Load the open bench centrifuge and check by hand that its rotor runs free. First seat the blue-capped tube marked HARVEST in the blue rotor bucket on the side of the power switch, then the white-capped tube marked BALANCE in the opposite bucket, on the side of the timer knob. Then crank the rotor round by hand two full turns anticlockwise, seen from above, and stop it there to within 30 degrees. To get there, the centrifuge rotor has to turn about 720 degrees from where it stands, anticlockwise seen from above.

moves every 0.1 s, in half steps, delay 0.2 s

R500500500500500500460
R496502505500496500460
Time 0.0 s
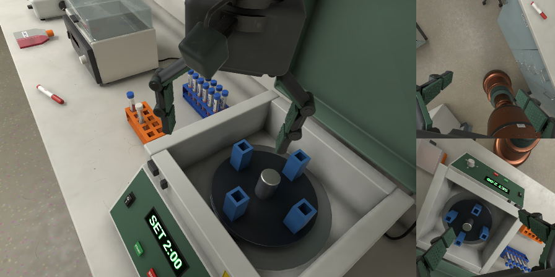C548 R507565307500600500402500518138e420512294 L293545344500600500598500482138e239504281

R491504511498490501460
R477510526496478501460
R464516542493462500460
R448524561490442500460
R437528574487424499460
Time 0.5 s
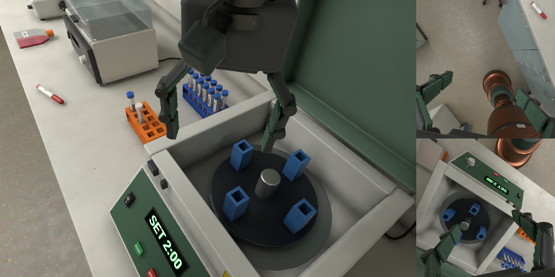C548 R505566310500600499401500511113e419512295 L293545344500600500598500482138e239504281

R431532583485408496460e442516504
R429532584484400494460e438516502
R429532584485394493500e433514498
R433530582486394490500e432516497
R436530579488392489500e427516493
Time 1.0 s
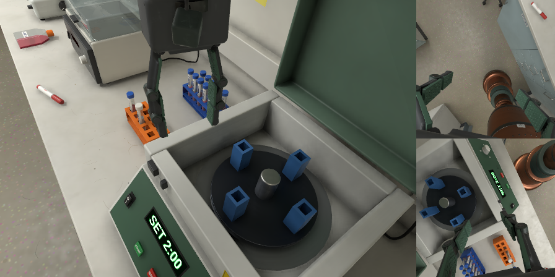C548 R493572325505599490410500457068e409516296 L293545344500600500598500482138e239504281

R439530577490392485500e424514490
R440528574491392484500
R440528574494392485500
R440526574497394482500
R441528573500394483500
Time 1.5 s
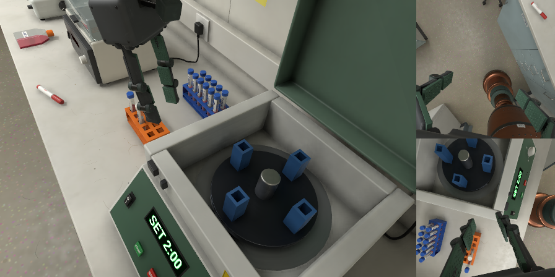C548 R480578340521597491463500407050e395519295 L293545344500600500598500482138e239504281

R442528575502392482500e429496469
R442530575505392482500
R439530577507392483500
R438532578510392483500
R437534581511392485500
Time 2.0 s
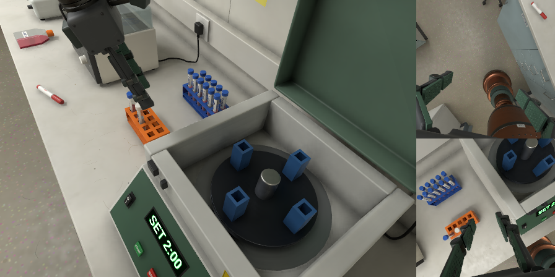C548 R469584356532594512535500406050e381520290 L293545344500600500598500482138e239504281

R435536582515392487500e486492488
R436542586516394489500e496514505
R440550589519398492500e506542523 L502498499
R448558586518406495500e516564537
R459564578515418497500e529574545
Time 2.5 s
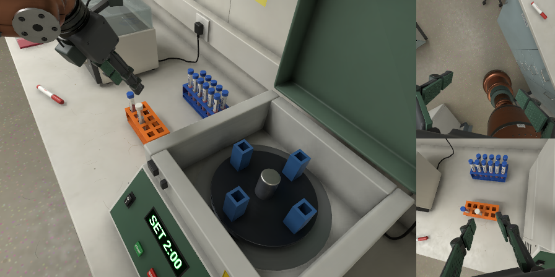C548 R456591372521589540589500454050e376518286 L293545344500600500598500482138e239504281

R475558562513438498500e530566540
R487546544510460500500e525558532
R493530525506478501500e518542522
R496516512
hold
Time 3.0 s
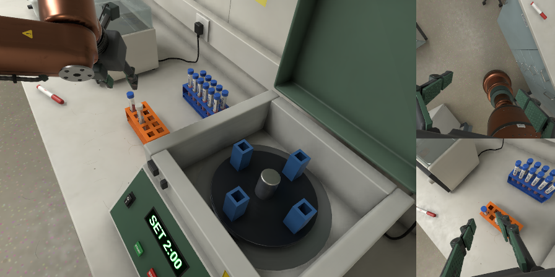C548 R449602385501585552600500498050e380530294 L293545344500600500598500482138e239504281

hold
hold
R502502499
R502508503
R501516509
R501534522
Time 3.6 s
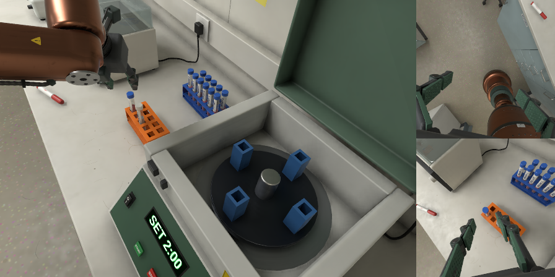C548 R449604386499585553600500501050e381534295 L293545344500600500598500482138e239504281

R501550533e513542515
R499566544e518566522
R500574549
R499570544
R499560537
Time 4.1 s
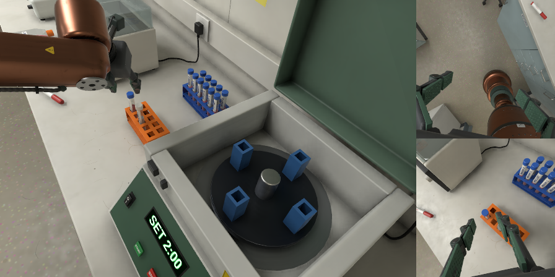C548 R449611391499585552600500501050e383539297 L293545344500600500598500482138e239504281

R501544529
R501532522
hold
R501510504
hold
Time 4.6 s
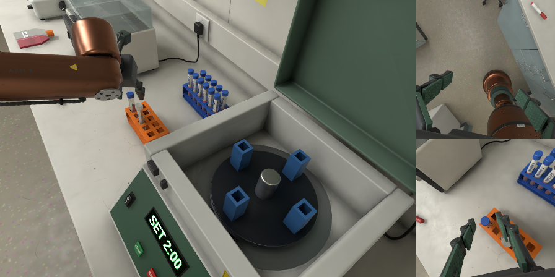C548 R449622398499585552600500501050e388548301 L293545344500600500598500482138e239504281

hold
R500500500502500499463
hold
hold
hold
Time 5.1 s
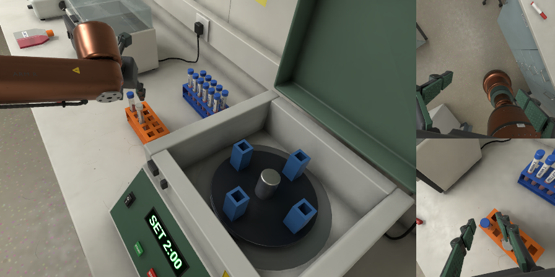C548 R449623399499585553600500501048e388549301 L293545344500600500598500482138e239504281

hold
hold
hold
hold
R500498500
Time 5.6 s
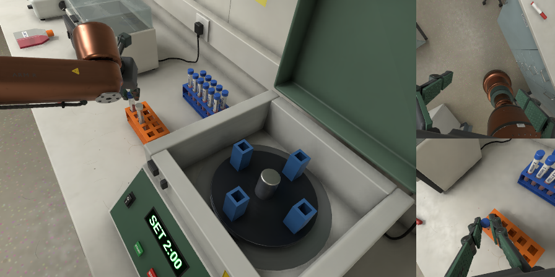C548 R449624399500585553600500501019e388550301 L293545344500600500598500482138e239504281

R500488500500500500493
R499476498
R500454497
R500434497
R503408498498502501504e503450493
R509386496498506501500e503438490
R525370490498512501500e506430488
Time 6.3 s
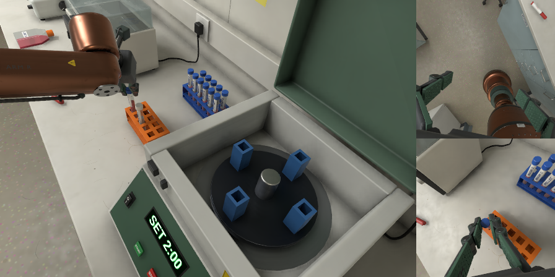C548 R449618399500585553600499501019e387547300 L293545344500600500598500482138e239504281

R541366481500516500500e509432489
R561370472500522500500e516432489
R577380463500526500500
R588390455498528501500
R597398447500530500500
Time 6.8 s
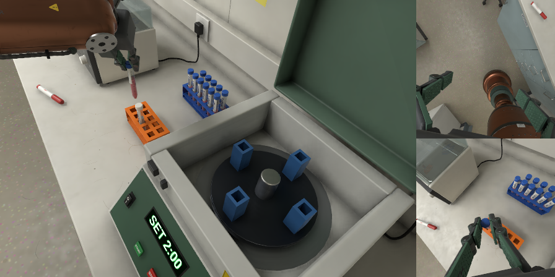C548 R454594397504585553600500493019e388534298 L293545344500600500598500482138e239504281

R602408436500530500500
R603416428500532500500
R606428418500534500500
R604438412500534500500e525458490
R606450404500534500500
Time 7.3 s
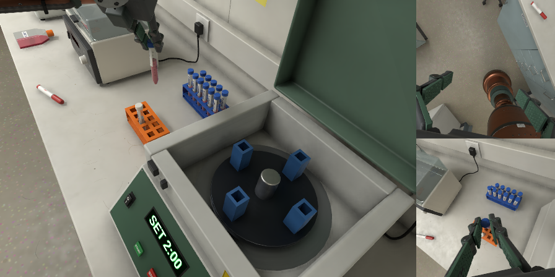C548 R473574386514585551596500473019e393524296 L293545344500600500598500482138e239504281

R605458399500532500500
R605470395498532501500
R606480394498530501500
R605494392497528500500
R604504390499526498500
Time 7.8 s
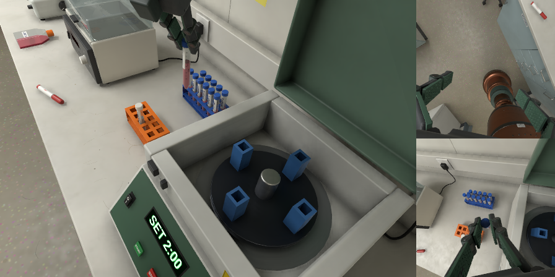C548 R493564368525585547588501453019e398517295 L293545344500600500598500482138e239504281

R602516392499524498500e540488501
R599524394500520500500
R585534406
R571542423
R546542448
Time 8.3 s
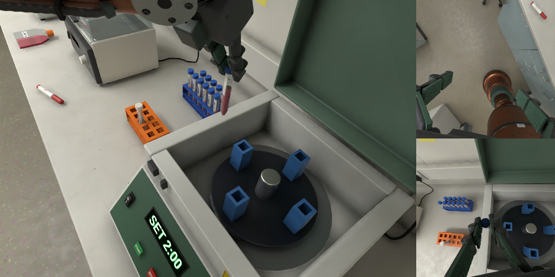C548 R514565347532585542579501438019e406514295 L293545344500600500598500482138e239504281

R524536471
R509524489
R502512496
hold
hold
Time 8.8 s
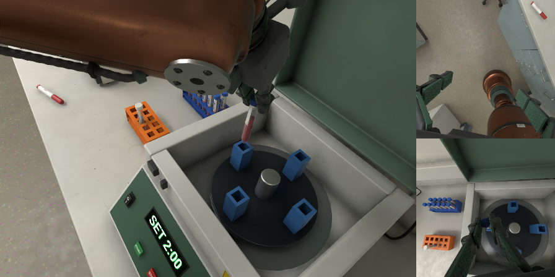C548 R523572336533585541577501436019e412515296 L293545344500600500598500482138e239504281

hold
R500506500499500498500
R500512500
R500520500
R500524500
R502530499
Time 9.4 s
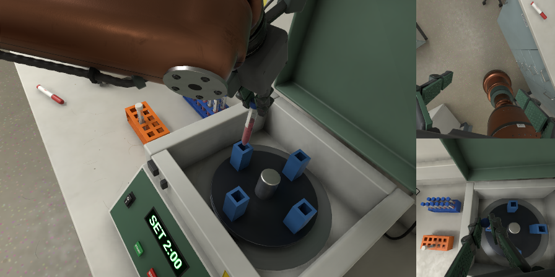C548 R523573336534585541577500436019e412516296 L293545344500600500598500482138e239504281

R502534499
R500542500
R499548498e500516507
R499548498
R500546497
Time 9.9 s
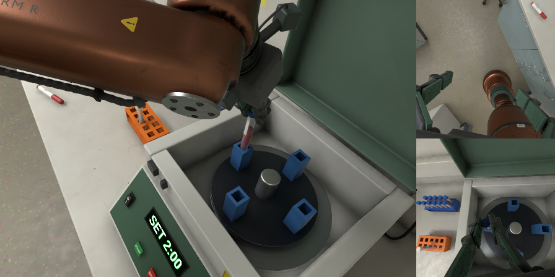C548 R523579336534585540577500436019e412519298 L293545344500600500598500482138e239504281

R500538500
R500530500
R500522500
R499518498
R500514497
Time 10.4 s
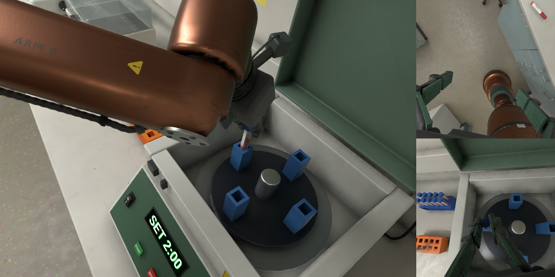C548 R523588336534585541577500436019e412523299 L293545344500600500598500482138e239504281

R502510499
hold
hold
hold
R499502498500500500531
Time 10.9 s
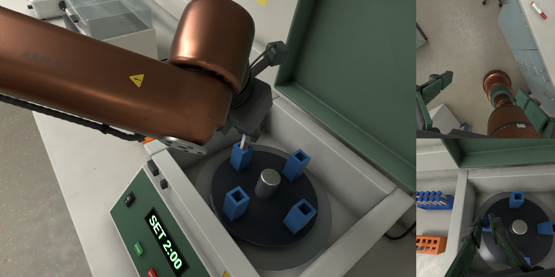C548 R523591336534585540577500436019e412524300 L293545344500600500598500482138e239504281

hold
hold
R500498500
hold
hold
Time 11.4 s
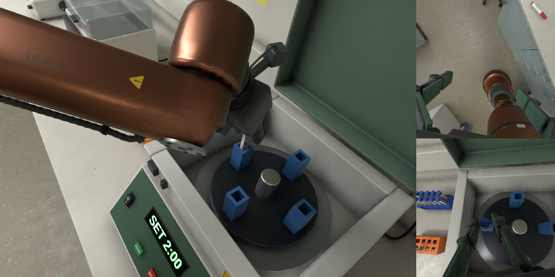C548 R523591336534585540577500436037e412524300 L293545344500600500598500482138e239504281

hold
R499490498
R497478495
R489456491
R476440490500498500500
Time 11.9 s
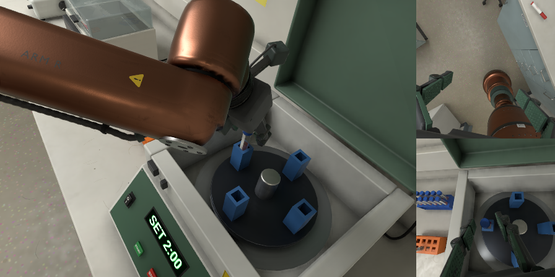C548 R523590336534585540577500436050e412524300 L293545344500600500598500482138e239504281

R445434502500492500500e455460478
R413440519500486500500e434466476
R389460537498480501500e417478475
R375480549498478501500e411492477
R370502559498474501500
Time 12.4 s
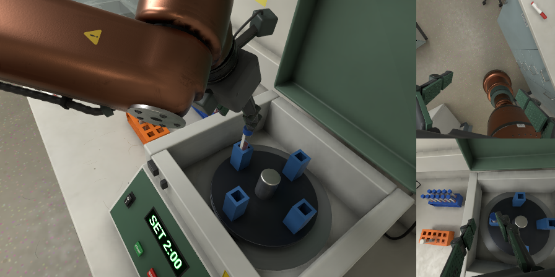C548 R514580337532585542580500439050e406519297 L293545344500600500598500482138e239504281

R374518564500472500500
R376534567501472502500
R380544569501472502500
R384552572501472502500e443536491
R388556574500472500500e450534491
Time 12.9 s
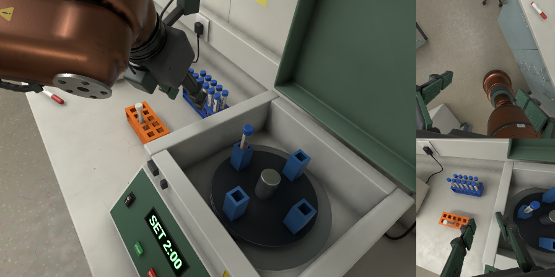C548 R489581349525585547589499454050e388520293 L293545344500600500598500482138e239504281

R391560574500472500500
R394564575501474502500
R399570576501476502500
R408574574501480502500
R426574569
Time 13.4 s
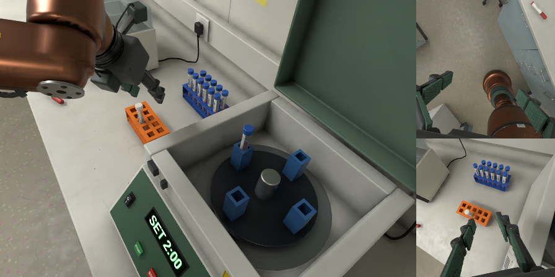C548 R467593364515585550596500471050e378528292 L293545344500600500598500482138e239504281

R447568560e489542505
R469556543
R486540529
R496524515
hold
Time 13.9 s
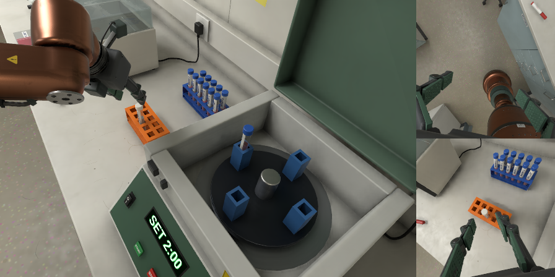C548 R455606376511585551598500478050e374538292 L293545344500600500598500482138e239504281

hold
hold
R501506502
R503512508
R504526517
R507538524
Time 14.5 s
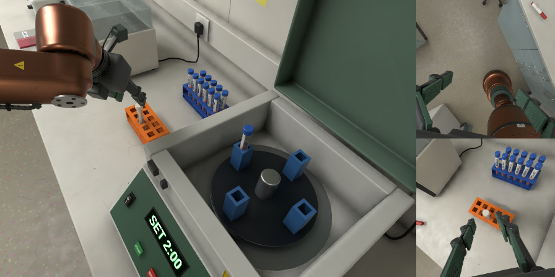C548 R455608378511585552598500478050e374540293 L293545344500600500598500482138e239504281

R508548529
R509552533
R509550530
R508544526e521522512
R507534520e516516508
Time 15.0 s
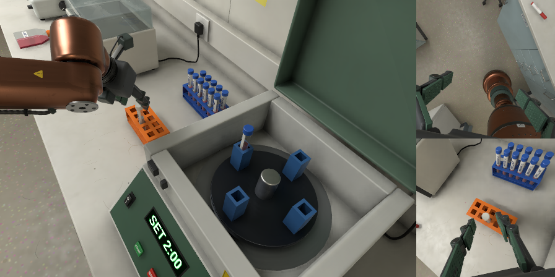C548 R456616382511585552598500478050e378544296 L293545344500600500598500482138e239504281

R503526515e512512506
Re508506504
hold
hold
hold
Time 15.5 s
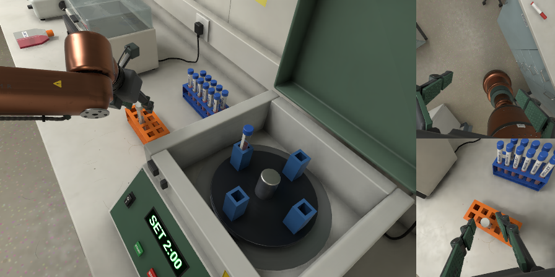C548 R457622386511585552598500478050e381547298 L293545344500600500598500482138e239504281

hold
hold
R500500500499500498463
hold
hold
hold
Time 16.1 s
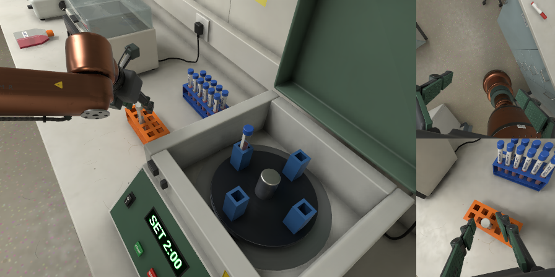C548 R457623387511585552598500478048e381547298 L293545344500600500598500482138e239503281

hold
hold
hold
hold
R500494497500500500492
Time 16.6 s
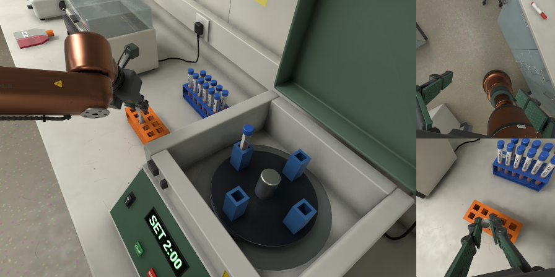C548 R457623387512585551598499478019e381548298 L293545344500600500598500482138e239503281

R500484497
R502466499
R500446500
R502420499
R504396495500502500500e498444490
R516380484500506500500e501432487
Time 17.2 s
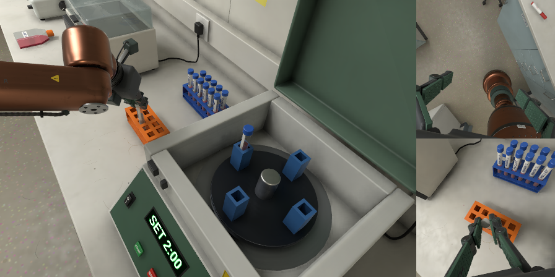C548 R457619387512585551598499478019e381546297 L293545344500600500598500482138e239503281

R531374468501512502500e501428484
R552378452498518501500e507430485
R566386437498520501500e510436486
R576396427498522501500e512440486
R583404420500524500500e518440487
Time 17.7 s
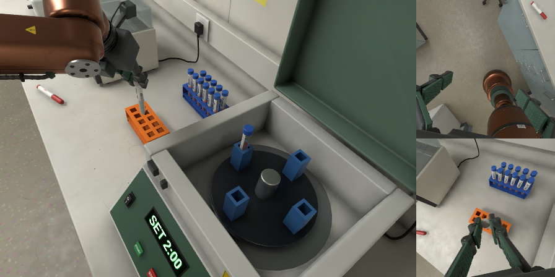C548 R461597383515585551596500473019e380534295 L293545344500600500598500482138e239503281

R588412416500526500500
R590418412500528500500
R593424410500528500500
R597430408500530500500
R598436407497530500500
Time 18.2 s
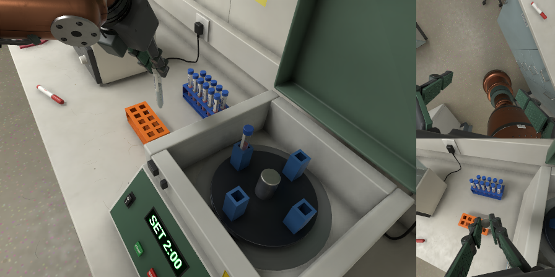C548 R477578368523585548591500458019e384522292 L293545344500600500598500482138e239503281

R600444403497530500500e540458494
R602452402500530500500
R605458399500528500500
R607468398500528500500
R608476397499528498500
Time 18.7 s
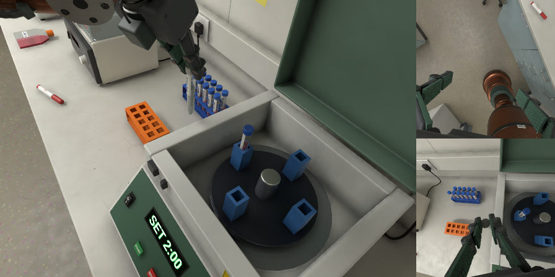C548 R496565349532585542581500441019e391514291 L293545344500600500598500482138e239503281

R608486397499528498500e563480502
R608496397499526498500e570480502
R608502397500524500500
R611510397500522500500
R610518399500520500500
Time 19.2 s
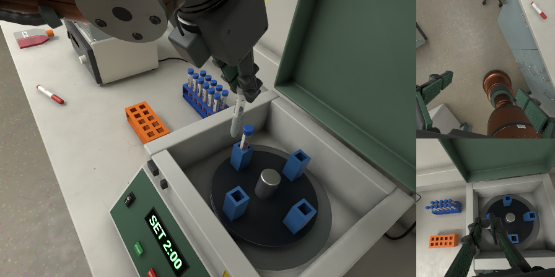C548 R517561329539585536568500427019e403509292 L293545344500600500598500482138e239503281

R609526401499516498500
R598530409
R584536421499506498500
R563540441e563502495
R540538462
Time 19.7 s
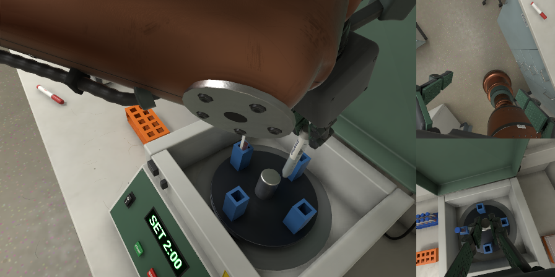C548 R539564310543585531559500419019e421507292 L293545344500600500598500482138e239503281

R519530482
hold
hold
hold
hold
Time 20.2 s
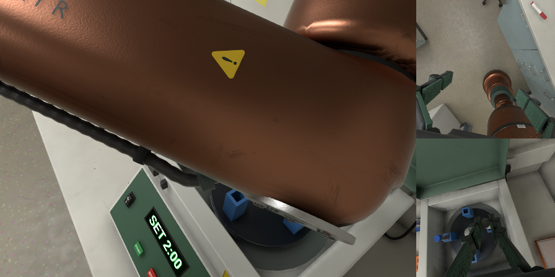C548 R547571302543585530558499418019e429508292 L293545344500600500598500482138e239503281

R499506498
R498510497503500500500
R499518496
R500522497
R500526497
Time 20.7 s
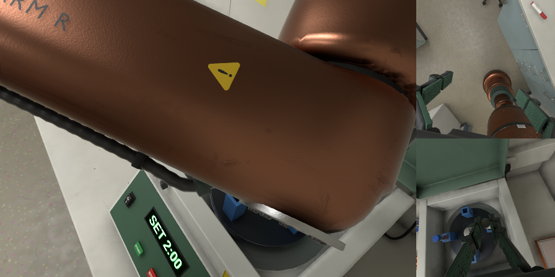C548 R547572302543585530558500418019e429508292 L293545344500600500598500482138e239503281

R499528498
R500532500
R500538500
R500544500
R500546500
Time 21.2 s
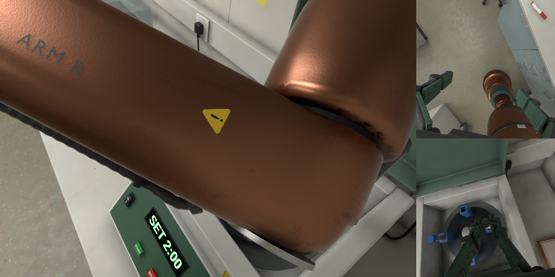C548 R547578302543585531558500418019e430510293 L293545344500600500598500482138e239503281

R500544500
R499538498
R499530498e503510505
R499524498
R500518500
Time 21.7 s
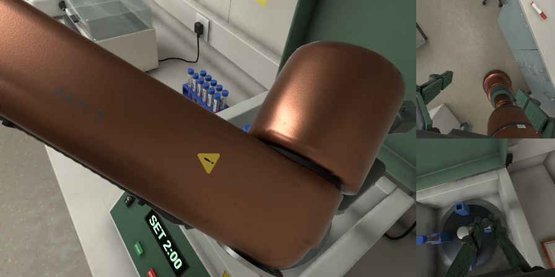C548 R547586302543585531558500418019e431515295 L293545344500600500598500482138e239503281

R502514499
R500512500
R500510500
hold
hold
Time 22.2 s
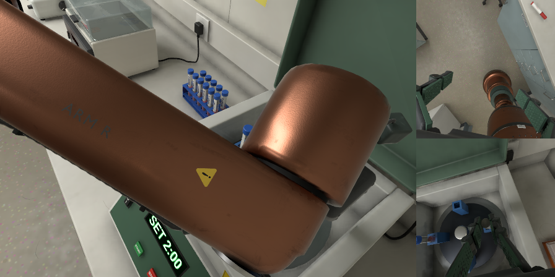C548 R547590302543585531558500418019e432516296 L293545344500600500598500482138e239503281

hold
R500502500500500500517
hold
hold
hold
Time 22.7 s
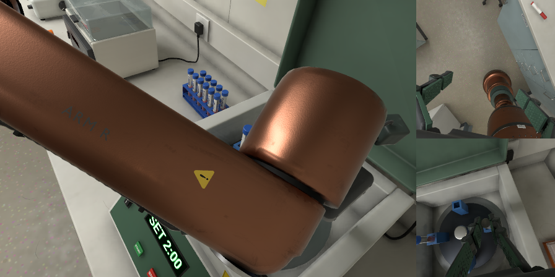C548 R547590302544585531558500418020e431517296 L293545344500600500598500482138e239503281

hold
hold
R500494497
R498488497
R493472493
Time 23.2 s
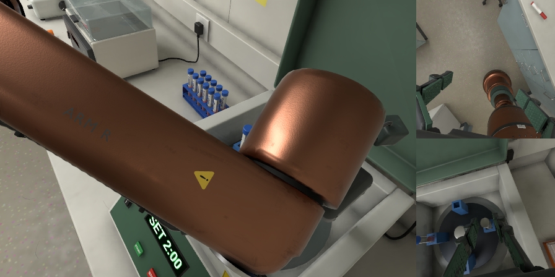C548 R547590302544585531558500418036e431517296 L293545344500600500598500482138e239503281

R487452492
R470446499498498504500
R444458515494494509500
R420482532490492514500e445480495
R406504547485490518500e438490499
